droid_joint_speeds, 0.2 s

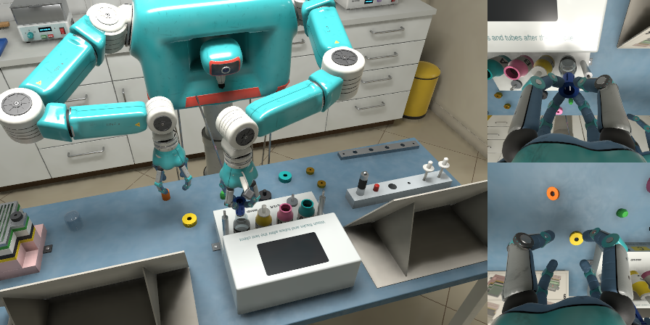R joints 59 52 -78 132 67 -84 47, 291 -181 130, -1 1 -100, 71 70 0, 58, tips 0 -36 123, 36 0 123, 0 36 123, -36 0 123. L joints 81 12 -75 72 -99 85 30, 447 -36 173, 0 0 -100, 71 -71 0, 22, tips 0 18 121, 18 0 121, 0 -17 121, -18 0 121. Torso joints 587. Base. Camera 1069 -171 838, -74 18 -65, 25 97 -2

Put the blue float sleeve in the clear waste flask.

[0.00, 0.00, 0.00, 0.00, 0.00, 0.00, 0.00, 0.54, 0.000, 0.000, 0.000, 0.000, 0.000, 0.000, 0.000, 0.000, 0.000, 0.000, 0.000, 0.000, -0.11, 0.05, -0.01, 0.03, -0.03, -0.13, -0.05, 0.94, 0.000, 0.000, 0.000, 0.000, 0.000, 0.000, 0.000, 0.000, 0.000, 0.000, 0.000, 0.000, 0.000, 0.000, 0.000, 0.00]
